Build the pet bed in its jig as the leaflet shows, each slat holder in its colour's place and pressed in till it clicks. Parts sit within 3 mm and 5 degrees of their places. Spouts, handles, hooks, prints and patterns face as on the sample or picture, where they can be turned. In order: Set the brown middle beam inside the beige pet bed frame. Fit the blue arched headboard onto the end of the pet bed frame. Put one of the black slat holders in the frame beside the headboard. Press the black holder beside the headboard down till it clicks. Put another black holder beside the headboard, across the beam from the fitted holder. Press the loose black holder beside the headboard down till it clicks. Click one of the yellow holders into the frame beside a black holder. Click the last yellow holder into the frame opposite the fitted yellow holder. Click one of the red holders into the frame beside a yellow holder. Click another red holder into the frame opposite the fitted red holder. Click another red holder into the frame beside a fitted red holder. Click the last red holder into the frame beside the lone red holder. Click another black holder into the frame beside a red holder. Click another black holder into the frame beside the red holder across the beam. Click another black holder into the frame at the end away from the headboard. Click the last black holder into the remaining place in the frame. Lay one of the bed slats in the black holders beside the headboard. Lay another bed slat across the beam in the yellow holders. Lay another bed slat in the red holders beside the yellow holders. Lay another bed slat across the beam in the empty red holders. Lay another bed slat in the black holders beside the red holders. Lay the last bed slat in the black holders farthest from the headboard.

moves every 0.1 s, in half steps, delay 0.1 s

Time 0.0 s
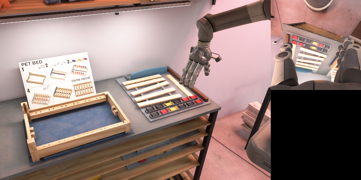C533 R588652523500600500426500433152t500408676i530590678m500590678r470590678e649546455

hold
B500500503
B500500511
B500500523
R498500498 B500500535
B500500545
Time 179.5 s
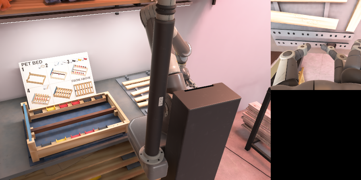C533 R578702561503600492589501545033t500471676i530623659m500527678r470624657e524571508

R592510500496500496500e539528537
R576514500e533528531
R548522500e524524524
R522524500500500498500e513518517
R506516500
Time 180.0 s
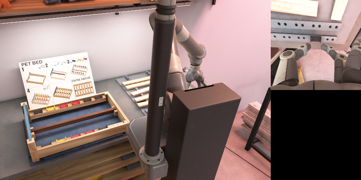C533 R598707561504599489590501545033t500471676i530623659m500527678r470624657e535578517

hold
hold
hold
R498524500
R498546500
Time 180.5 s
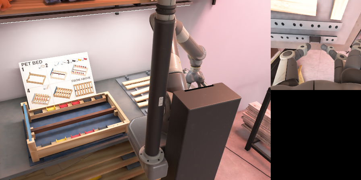C533 R598710561505599489589501545033t500471676i530623659m500527678r470624657e536580519

R500542500
R500524500
R500510500
hold
hold
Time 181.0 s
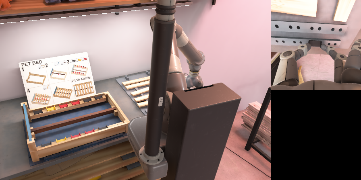C533 R598716561505599489590501545032t500472675i530623659m500527678r470624657e537583522

Rt500503501i500502498m500496500
Rm500495500
Rt500504500m500495500
Rt500505500m500500499
Rt500505500
Rt500505500
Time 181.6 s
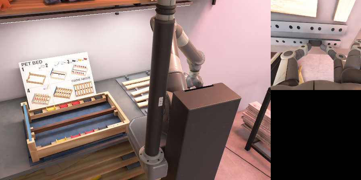C533 R598716561504599489590501545028t500473676i530622660m500525678r470624657e537583521

Rt500501500m500498500
Rt500504498i500501499m500493498r500497503
R502504500t500506498i500496503m500490498r500493506
R502500500i500493506r500493506
R500496500i500493506m500492498r500492506
R500486500i500495504r500492506
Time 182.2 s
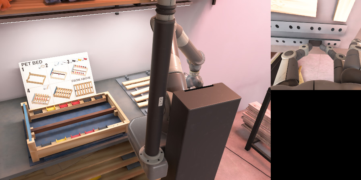C533 R598716561504599489590501545023t500476675i530615665m500523677r470619662e537583521

R498474498i500495503r500492506
R485468491i500497502r500492505
R468470483i500497502r500492505
R445476470i500495503
R424482456i500497502r500494503
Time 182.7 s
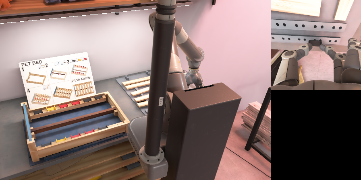C533 R593709559505599489590500544023t500476676i530608670m500522678r470606671e532576515

R412484449
R407486447i500498501r500495502
R409488447i500499500r500495502
R407488447i500499500r500495502e449470440
R407488447i500498501r500496502e453474438
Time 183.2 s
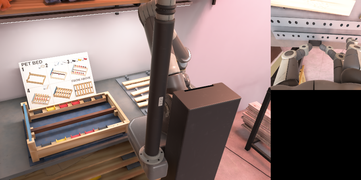C533 R569705544505599490590500545023t500476676i530604672m500522678r470598675e518565498

R405488448i500495502
R407488447
R407488447i500496502
R407488447498500502500i500495502
R407488447
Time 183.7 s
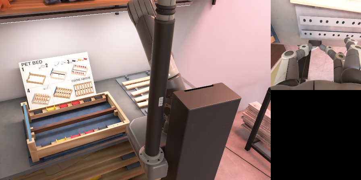C533 R543701530505599490590500545023t500476676i530598675m500522678r470595676e509557478

R407488447
R407488447
R405488448e487488435
R408488449e489492437
R407488447
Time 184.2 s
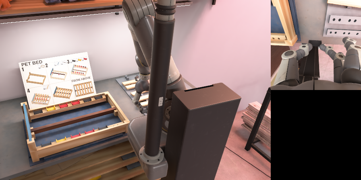C533 R517698515505599489590500544023t500476676i530595676m500522678r470594676e506552458

R407490447
R407490447
R410490449
R420496456
R435504465
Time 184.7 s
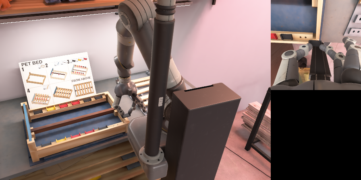C533 R491695500505599489590500544023t500476676i530595676m500522678r470594676e504552444

R460516477
R481524490
R496516498
hold
R502500500
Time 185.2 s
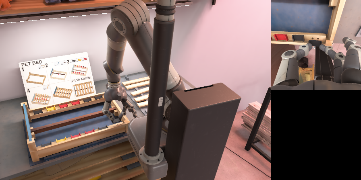C533 R483699496505599489590501544023t500476676i530595676m500522678r470594677e500554443

hold
R500502502t500507498i500501500m500490497r500501499
R498510502t500511496i500502499m500484494r500502499
R498520504t500512495m500482493
R498522502500500502500i500499500r500501500
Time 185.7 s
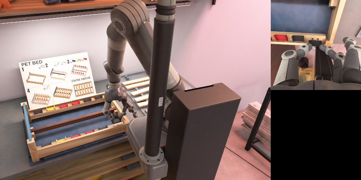C533 R484700496504599489590501544023t500476676i530596676m500522678r470595676e499555444

R500518502t500510496m500484494r500499501
R502514500t500506498i500498501m500491497r500498501
R500514500t500505499m500493498
R500516500
R500518500
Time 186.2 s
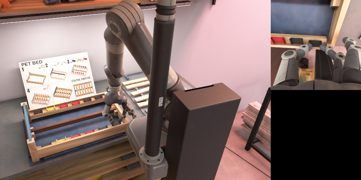C533 R483705496503599489590502545023t500476676i530594676m500523678r470594677e495557447

R500522500t500506498i500501500m500491497
R500524498t500508497m500489496
R500520498t500509497m500487496
R502516500t500510497m500484495
R502516500500500498500t500511496m500482494
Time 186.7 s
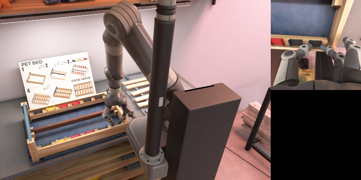C533 R483707496503599489590503544024t500476675i530595676m500523677r470594677e493558448

Rt500512496m500481494
R502514500
R500506500t500508498i500507496m500486496r500508496
R500494500t500501500i500517491m500496500r500517491
R500478502t500495501i500521487m500503501r500521487
R500466500t500495501i500518488m500505501r500518488
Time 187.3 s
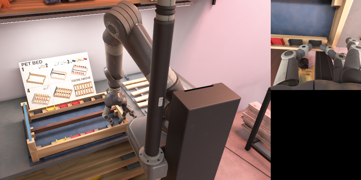C533 R483706496503599489590502544023t500476675i530607670m500522677r470606671e494558447

R502476500i500514489r500515489
R500492500
Rm500501500r500505496
R500500500i500502498
Rt500499500
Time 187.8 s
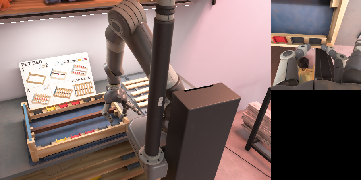C533 R483702496504599489590502544032t500471676i530624658m500527678r470625657e497556445

Rt500490504i500496504m500509503r500495504
Rt500470507i500485512m500526505r500486511
Rt500451503i500474517m500547503r500475516
Rt500448496i500474515m500547498r500480512
Rt500463494i500481510m500532496r500489506
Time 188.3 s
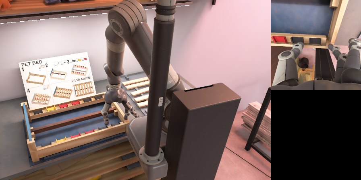C533 R483702496504599489590502544120t500428682i530601674m500571683r470597677e497556446

Rt500479494m500519495
Rt500490497i500495502m500510497r500503497
Rt500496498r500505496
Rt500502499i500495500m500497499r500497497
R502492504t500511500i500488500m500488500r500489498
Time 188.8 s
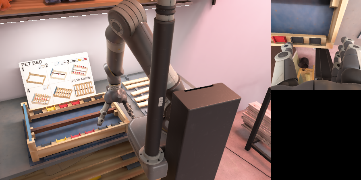C533 R483702496504599489590502544152t500408676i530590678m500590678r470589681e497556446

R507484507500498500500t500511500i500489500m500488500
R513486513500492502500t500510500i500489500m500489500r500494498e510494503
R520490522500486502500t500508499i500489499m500489499r500492498
R527496530500482502500t500506499i500489499m500489499r500490499
R531498536500480502500t500506500i500489500m500489500r500489500
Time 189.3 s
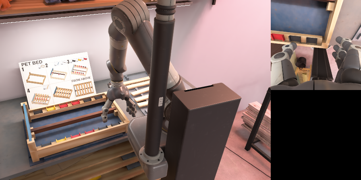C533 R487699501503599489585503553121t500424676i530569678m500568678r470571678e500554448

R535500539500478502500t500507499i500488500m500487500r500488500
R535502539500476504500t500508499i500487500m500487500r500488500
R535502539498476504500t500509500i500488500m500488500r500488500
R535502539498478502500t500509500i500488500m500488500r500488500
R535502539500478502500t500510500i500488500m500488500r500488500
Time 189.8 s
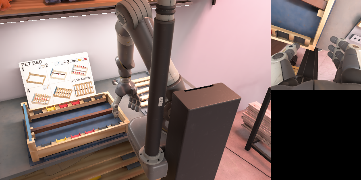C533 R497700512502599489571506570092t500435676i530551678m500550678r470553678e503554458

R533502539500478504500t500511500i500488500m500488500r500488500
R535502539500478504500t500511500i500488500m500488500r500488500
R537504539500478502500t500511500i500488500m500488500r500488500
R535504539498478502500t500512500i500488500m500488500r500488500
R533504539498478502500t500512500i500494500m500495500r500488500
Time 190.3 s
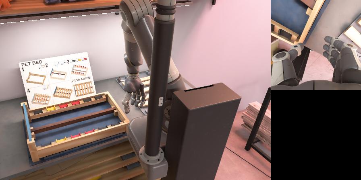C533 R506700522502599489555508583061t500449676i530534678m500533678r470536678e505555466

R535502539500476504500t500512500i500495500m500495500r500495500
R535502539500476504500t500512500i500496500r500495500
R535502539498478502500t500512500
R533504541498478502500t500501500i500499500m500499500r500499500
R535504539498478502500t500504499i500497500m500497500r500497500
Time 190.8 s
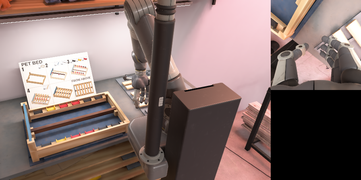C533 R516701535502599487533511594038t500466676i530526678m500526678r470527678e508558479

R535502539498478502500t500504500i500499500m500499500r500499500
R535502539498478502500t500505500
R535504539498476502500t500505500i500501500m500501500r500501500e507516534
R535504539498476502500t500503499i500499500m500499500r500499500
R535502539498478502500t500502500i500501500m500501500r500501500
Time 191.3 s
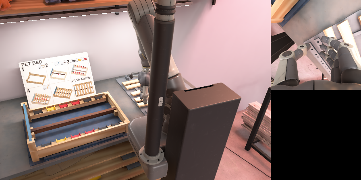C533 R526702545502599485511514598032t500470676i530525678m500525678r470526678e511562489

R535502541498478502500
R533504541498478502500
R533502539498478502500
R535502539498476502500
R535504539498476500500
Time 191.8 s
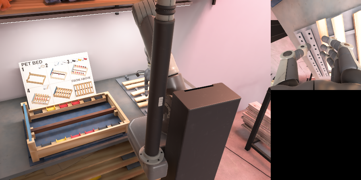C533 R535703556503599484491517598032t500471676i530526678m500526678r470526678e515565497

R535504539498478500500
R533506539496478500500
R533506537496478500500
R529508534498480502500
R527508530500482502500
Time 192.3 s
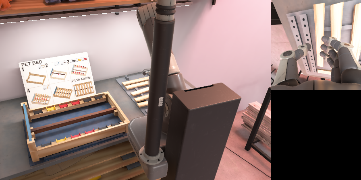C533 R544704566507598481470520593032t500471676i530526678m500526678r470526678e520571506

R520512522500488500500
R515516515500492500500
R507516509500496500500
R502516504
hold
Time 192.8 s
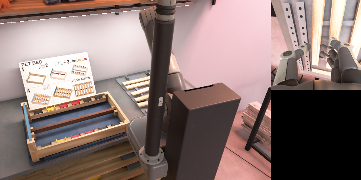C533 R548709571507598481462520590032t500471676i530526678m500526678r470526678e523576512

R500502500
hold
hold
R502528500
R504552500
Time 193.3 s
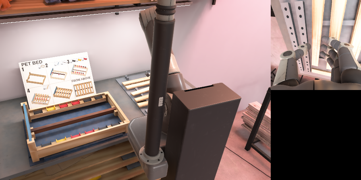C533 R548710571507598482462520590032t500471676i530526678m500526678r470526678e523576512

R502546500
R500526502
R500512498
hold
hold
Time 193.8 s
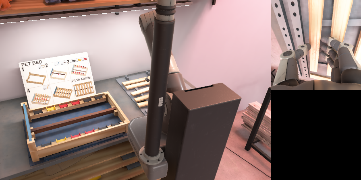C533 R549718571507598482462520590031t500471676i530524677m500526678r470526678e523581517

R500502500t500504500i500498501m500496500r500495500
Rt500508500i500495501m500493500r500493500
Rt500504499i500499500m500499500r500498499
Rt500507498i500498499m500498499r500497499
Rt500511496i500495498m500496498r500495498
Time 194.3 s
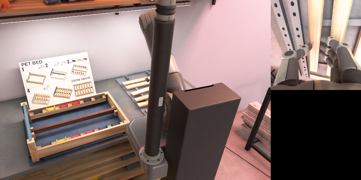C533 R549718571507598481462520590023t500476675i530522678m500523678r470523678e523581517

Rt500510496
R500500500t500510496i500493498m500494498r500493498
R500498500e490502499
R500492500m500494499e492498497
R500484500t500511496m500495499
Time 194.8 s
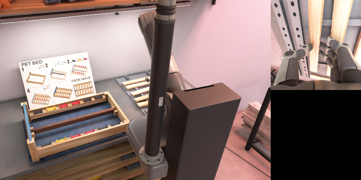C533 R549718571508598481462520590020t500478675i530521677m500521677r470521677e522581516

R498476498
R485468493500504500500
R469462485500508500500
R446460472500514500500
R425462462498522500500
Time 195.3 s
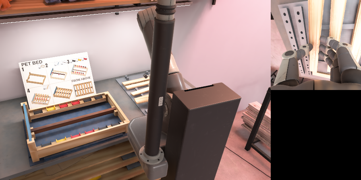C533 R544710569507598482466520592020t500478675i530521677m500521677r470521677e520577512

R412468455498526500500
R408472455498526500500
R408474453498526500500
R406480454498526500500
R404488452500526500500e462486453
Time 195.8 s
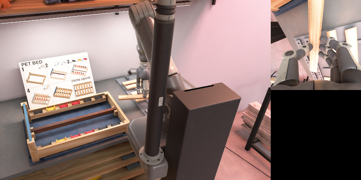C533 R517701555501598480492520598020t500478675i530520677m500521677r470521677e510567496

R404492452500524502500e464488453
R406494452498524502500
R406494452498526502500
R404494452500526502500
R404496452500526500500
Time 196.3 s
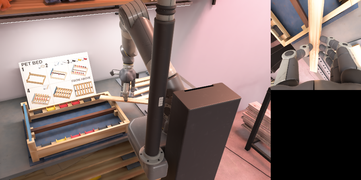C533 R492700543496598480514520597020t500478675i530520677m500521677r470521677e503565486

R406496452500526500500
R406496454500526502500
R404494452500526502500e470500456
R404494452500524502500e468502456
R404496452500524502500e471504458
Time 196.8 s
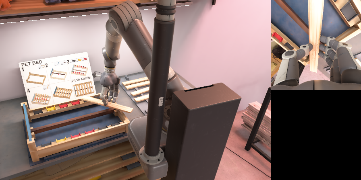C533 R465699529491598482537520591019t500478675i530520677m500521677r470521677e495564474

R406496452500526502500e472506458
R406496452500526502500e472508458
R406496452500526502500e472512458
R404496452500526502500e472514456
R404494452500526502500e470516456
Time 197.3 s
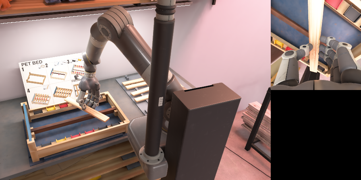C533 R439698515486598485559520578019t500478675i530520677m500521677r470521677e486566461

R406494452500526502500
R404496452500524502500
R404496452500524502500
R404494452500526502500
R406496450500526502500
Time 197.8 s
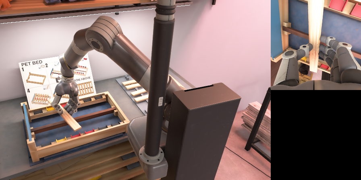C533 R412696502483598489576520562019t500478675i530520677m500521677r470521677e478572449

R408498451502526502500
R418502459502522502500
R433508465500518502500e471540466
R458518479500510502500e476534480
R481524491500504500500
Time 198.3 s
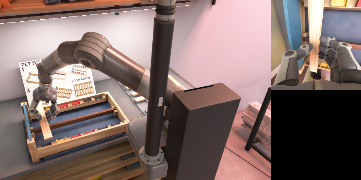C533 R389698490481598494587520545019t500478675i530520677m500521677r470521677e468584437

R494516498
R500504500500500502500
hold
R502498500
hold
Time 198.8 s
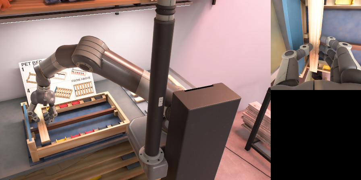C533 R388700489480598494587520544019t500478675i530520677m500521677r470521677e467585437

hold
R502510500
R502522498502500498500
R500522500
R500514500
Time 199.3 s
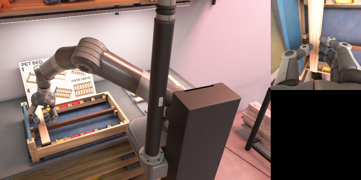C533 R388704489481598494587519544019t500478675i530520677m500521677r470521677e466587437

R504510498
R503508494
R502510494498502498500
R500512500496502498500
R500512504496500498500
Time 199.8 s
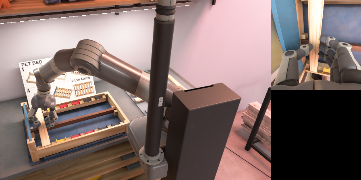C533 R388707488482598493588519543019t500478675i530520677m500521677r470521677e465588437

R500512504496500498500
hold
R500512502
hold
hold
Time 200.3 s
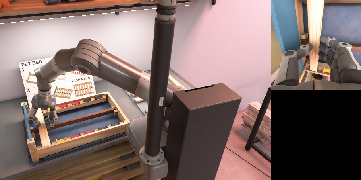C533 R388707488481598491588521543020t500478675i530520677m500521677r470521678e465588439

R500500500504498498500t500512496i500496499r500495499
R502492498508498499500
R500496498504500500500
R500504500498500498500
R498510504496500496500
R498512504496500498500
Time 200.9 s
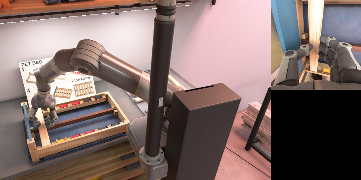C533 R388707488482598493588519544019t500478675i530521677m500521677r470521678e465588438

R500512502498500498500
hold
hold
R502500498504500500500
R504492496508500501500
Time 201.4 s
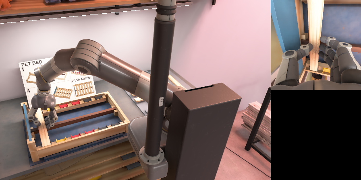C533 R388707489482598491588520544020t500478675i530521677m500521677r470521678e464589439

R504496496504500500500t500511496i500493499m500494499r500493498
R502506500498500498500
R498512506496500496500
R496510504496500498500
R498506504
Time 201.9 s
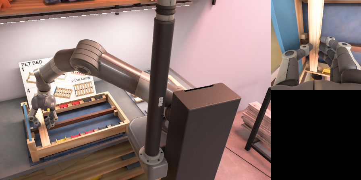C533 R388708488483598492588519544019t500478675i530520678m500520678r470520678e464589439

R500502504500500500500
R498502504
hold
R500502504t500509497i500495499m500496499r500496499
R500502506t500503499i500498500m500499500r500499500
R502500506t500499500i500501500m500501500r500501500
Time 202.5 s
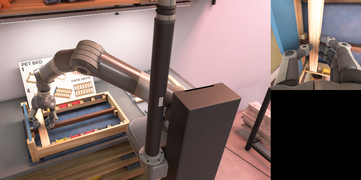C533 R388708488483598491588519544020t500477675i530520678m500520678r470520678e464589439

R504488506t500498500i500502500m500503500r500502500
R507476507t500500499i500501500m500501500r500501500
R515468509500498500500t500499500i500502500m500501500r500501500
R527466516500494500500m500501500r500501500
R549476530500484498500
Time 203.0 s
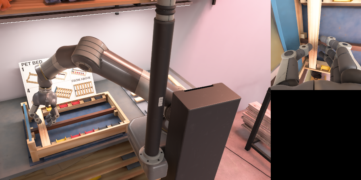C533 R392702491483598491587519546023t500476675i530522678m500522678r470522678e467584440

R570486544502478496500r500501500
R587494553502474496500
R593498557502472498500e525470538
R593500559502472498500
R591500559502472496500
